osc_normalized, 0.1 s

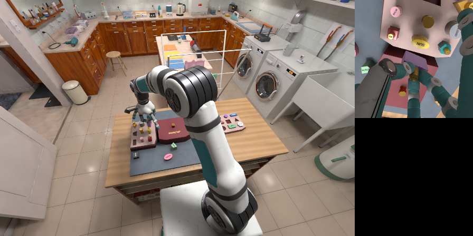R 585 247 200, 0 -1 -100, 79 -62 1, 9, tips 0 -12 146, 90 -29 145, 8 10 146, -7 10 146, -89 -29 145. Base. Camera 19 174 839, 64 -13 -76, -19 -98 0

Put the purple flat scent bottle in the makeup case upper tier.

[-0.073, 0.153, -0.029, -0.005, -0.003, 0.056, 1.00, 0.000, 0.000, 0.000, 0.000, 0.000, 0.000, 0.000, 0.000, 0.000, 0.000, 0.000, 0.000, 0.000, 0.000, 0.000, 0.000, 0.000, 0.000]
